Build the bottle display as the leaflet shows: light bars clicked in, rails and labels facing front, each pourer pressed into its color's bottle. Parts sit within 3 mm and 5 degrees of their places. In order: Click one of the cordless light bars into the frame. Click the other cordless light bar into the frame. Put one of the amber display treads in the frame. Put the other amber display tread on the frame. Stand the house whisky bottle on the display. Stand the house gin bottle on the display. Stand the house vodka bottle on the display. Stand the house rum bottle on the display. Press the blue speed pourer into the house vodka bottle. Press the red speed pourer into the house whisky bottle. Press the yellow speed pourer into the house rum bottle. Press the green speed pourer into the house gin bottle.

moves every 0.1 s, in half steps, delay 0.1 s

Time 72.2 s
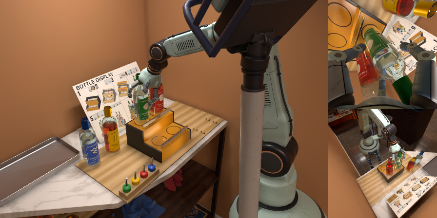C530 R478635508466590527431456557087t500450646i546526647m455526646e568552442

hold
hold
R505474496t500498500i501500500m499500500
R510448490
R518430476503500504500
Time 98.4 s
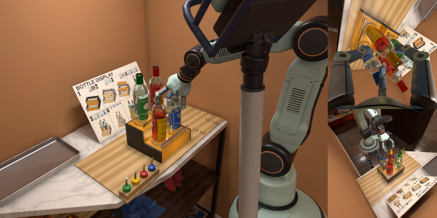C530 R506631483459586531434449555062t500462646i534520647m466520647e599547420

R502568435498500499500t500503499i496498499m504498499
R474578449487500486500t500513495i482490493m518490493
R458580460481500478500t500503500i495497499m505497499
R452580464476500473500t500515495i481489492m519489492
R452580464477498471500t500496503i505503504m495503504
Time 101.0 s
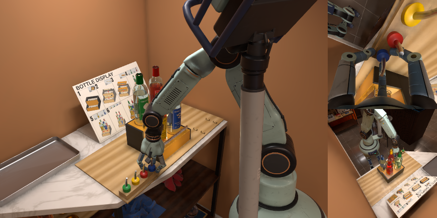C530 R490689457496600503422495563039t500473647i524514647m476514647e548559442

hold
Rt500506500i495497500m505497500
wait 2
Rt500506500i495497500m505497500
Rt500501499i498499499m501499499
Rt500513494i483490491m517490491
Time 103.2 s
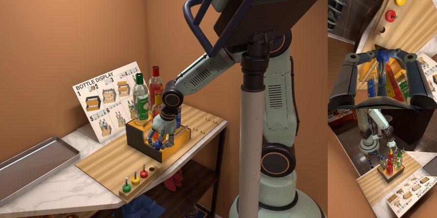C530 R498662465477596516425472560024t500481645i518510646m482510645e575549434

R546416540522500526500
R542418544520500525500
R537418553515500518500
R533420560508500507500
R524424567498500495500
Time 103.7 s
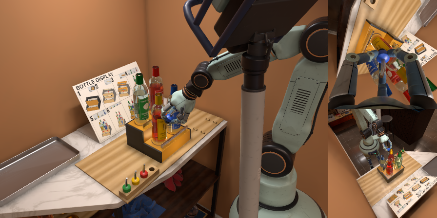C530 R508639478457585531434447553024t500481645i518510646m482510645e603547420

R518428570491500483500
R512434573484500475500
R507440573480500470500
R503442575478502469500
R502444574480502470500
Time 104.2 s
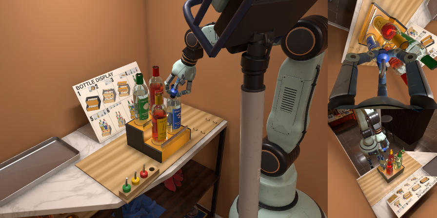C530 R513621496473594519426467558024t500481645i518510646m482510645e593546422

R502450577480500470500
R503460573481500473500
R501488551486500480500
R499516522493502487500
R500518504
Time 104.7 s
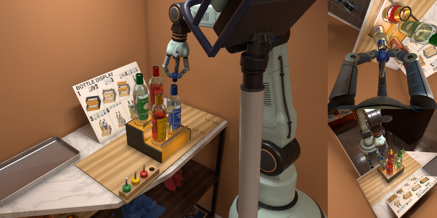C530 R514612513494600503421493561024t500481645i518510646m482510645e574550442

hold
hold
hold
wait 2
R496512500
R492524502
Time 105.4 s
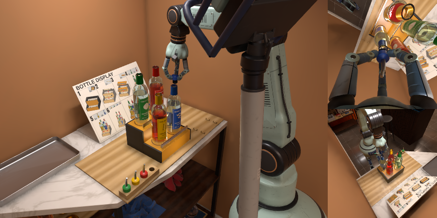C530 R514613513496600503422495562024t500481645i518510646m482510645e573551443

R495528502i462478467m539482468
R499528502
R500526500
R500524500
R500522500
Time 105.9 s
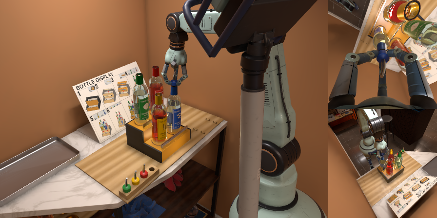C530 R513620513496600503422495562024t500481645i518510646m483510645e572551444

R500522500
R498522499
Ri463478469m537478469
hold
hold
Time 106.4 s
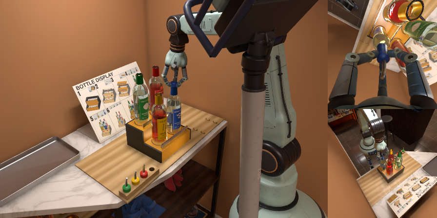C530 R513622513495600504422494562024t500482644i517511645m483511645e572551444

R500508500
R500498500
R500498500
hold
hold
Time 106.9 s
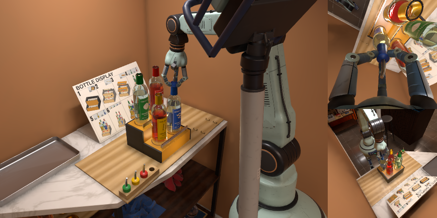C530 R513622513496600503422495562024t500482645i517511645m482510645e572551444

R498498499t500516492i479487488m522488488
Rt500500499i499500500m501500500
Rt500498500i501501500m498501500
Rt500497500i503502500m497502500
Rt500498500
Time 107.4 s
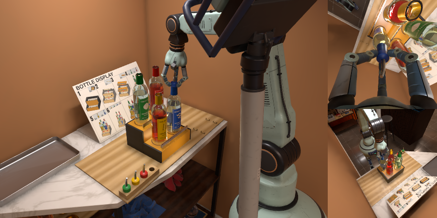C530 R513621513496600504422495562028t500479645i519512646m480511646e572551444

Rt500498500
Rt500499500
Rm500500499
hold
hold
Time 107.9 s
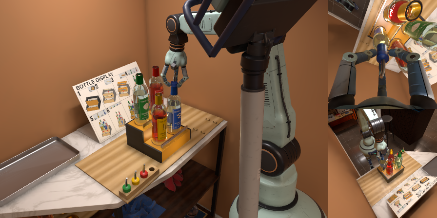C530 R513621513496600503422495562033t500477645i521513646m478512646e572551444

R504474497506500506500
R507450495514500512500
R519446483521500519500i501500500
R528456475527500522500t500498501i502500500m499501501
R536462470530500524500t500497501i502501500
